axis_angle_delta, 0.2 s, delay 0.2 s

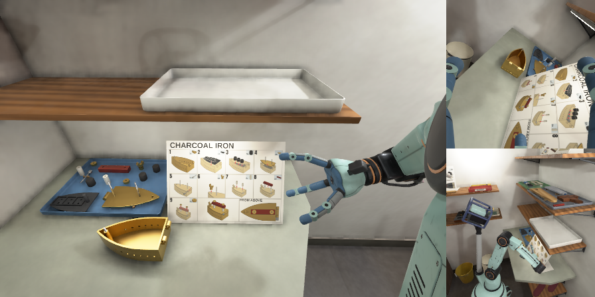R 301 -108 286, 35 88 -31, 93 -35 5, 142, tips 0 -82 147, 71 41 147, -71 41 147. Base. Head -23 35. Camera 62 176 631, 76 -32 -57, -39 -92 0

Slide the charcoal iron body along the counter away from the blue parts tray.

position: 0.0 0.0 0.0
base: 1.9 3.4 -4.1
